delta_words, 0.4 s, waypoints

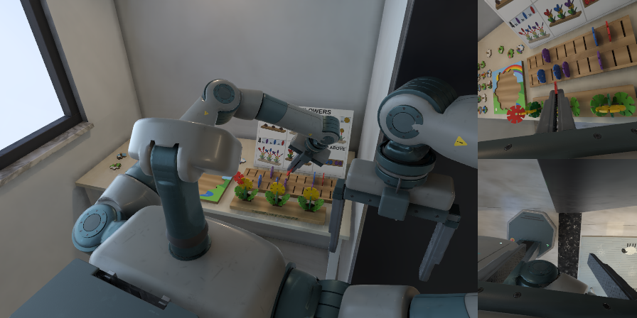R 205 424 346, 0 100 0, 90 0 -44, 128. L 162 661 955, -31 83 46, 84 47 -28, 3. Base. Camera 845, -3 54 84, 100 5 0

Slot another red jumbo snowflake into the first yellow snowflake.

R right 0 L left 93 up 4 near 15 tipaway 5 ccw 1 tipleft 16 close 3
